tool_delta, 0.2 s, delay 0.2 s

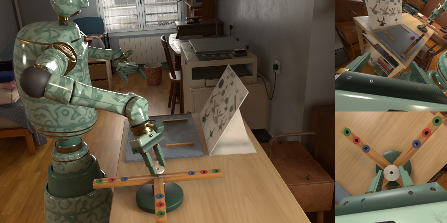R -68 580 960, 30 94 -19, -54 0 -84, 43. L -209 540 1828, 51 47 -72, -78 -11 -62, 110. Base. Camera 1486, -2 38 93, 100 6 0

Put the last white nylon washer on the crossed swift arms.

R497500508500500500490 L500500500 B500500500
